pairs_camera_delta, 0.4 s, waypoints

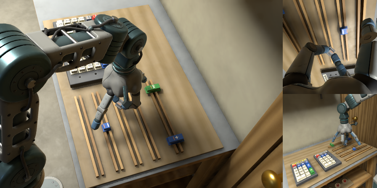R -60 22 942, -10 57 82, -78 -55 29, 14, tips 0 -16 157, 108 0 150, 0 18 157, -107 0 151. Camera 865, 10 -57 -82

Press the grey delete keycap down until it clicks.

position x=-11 y=-79 z=+49 rotation rx=+3.4 ry=+10.7 rz=+23.4 grip=-14 thumb thumb_x=+0 thumb_y=+3 thumb_z=-1 index index_x=+0 index_y=+0 index_z=+0 middle middle_x=+0 middle_y=-5 middle_z=-2 ring ring_x=+0 ring_y=+0 ring_z=+0
